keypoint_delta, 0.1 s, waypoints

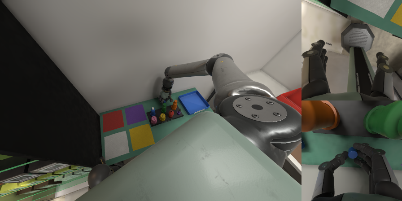R 117 773 538, -1 100 0, -88 0 -47, 19, tips 0 -17 144, 23 12 145, 0 20 147, -23 12 145. L -184 704 1, 0 100 0, 83 0 55, 126, tips 0 76 145, 23 -74 147, 0 -74 147, -23 -74 147. Base. Camera 806, 0 82 58, 100 0 0

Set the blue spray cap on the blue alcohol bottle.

R500473500487500492514500507t500501500i500502501m500494498r500502501 L500500499500500501500501501 B500500500
